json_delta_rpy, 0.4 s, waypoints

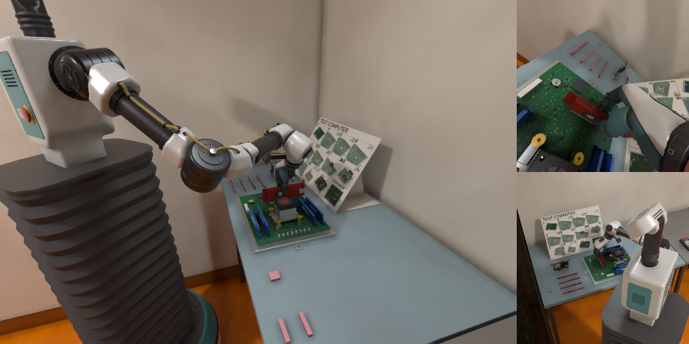R 423 -447 83, 1 -1 -100, 66 75 0, 8, tips 16 35 124, 24 58 125, 7 58 125, -10 43 56, -22 42 51. Base. Camera -285 -822 510, 75 52 -41, 54 -84 -6

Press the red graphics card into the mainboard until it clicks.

{"arm": {"position": {"x": -2.0, "y": 0.1, "z": -10.2}, "rotation": {"roll": 0.1, "pitch": 0.3, "yaw": -0.1}, "grip": 0.00, "thumb": {"thumb_x": 2.3, "thumb_y": 21.0, "thumb_z": -7.9}, "index": {"index_x": -2.5, "index_y": -9.1, "index_z": -2.5}, "middle": {"middle_x": -1.6, "middle_y": -9.9, "middle_z": -4.0}, "ring": {"ring_x": -0.1, "ring_y": 0.3, "ring_z": -0.1}, "little": {"little_x": 0.4, "little_y": 0.0, "little_z": -0.1}}, "base": {"forward": 0.0, "left": 0.1, "turn_left": 0.0}}
